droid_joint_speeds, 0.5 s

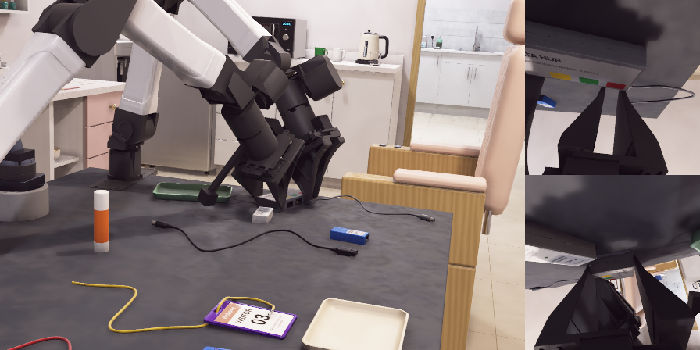R joints 55 43 77 17 85 -5, 377 180 817, 31 61 -73, -89 46 1, 47. L joints 6 10 120 18 80 -17, 440 240 823, 50 -24 -84, 44 90 1, 17. Camera 576 -951 1116, -18 96 -22, 98 20 6

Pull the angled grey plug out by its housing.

[-0.01, -0.01, 0.01, 0.03, -0.04, -0.05, 0.50, 0.00, 0.02, -0.01, -0.20, -0.08, 0.01, 0.91]
